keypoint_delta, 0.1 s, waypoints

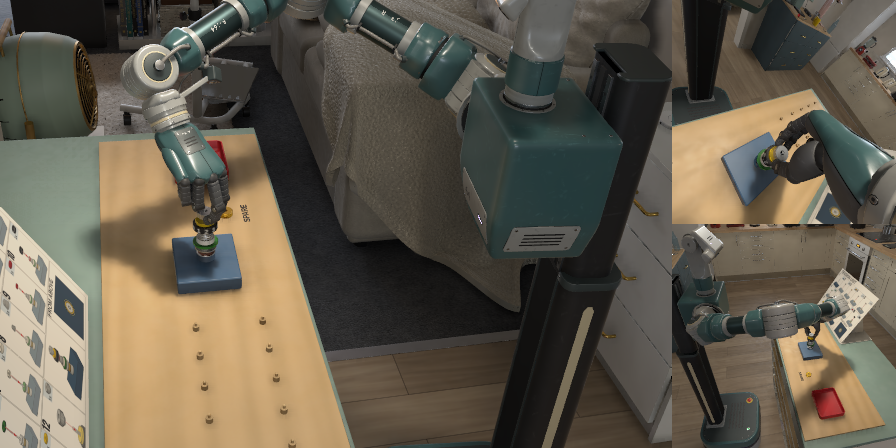R -149 766 1099, 1 100 0, 70 0 -72, 19, tips 15 29 125, 24 63 126, 7 64 126, -10 41 66, -21 39 60. Base. Camera 894, 4 58 81, 100 -7 0

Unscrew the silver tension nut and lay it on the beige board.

R501500500508500487486501511t501511497i499495498m500494497r500500499l501500498 B500500500
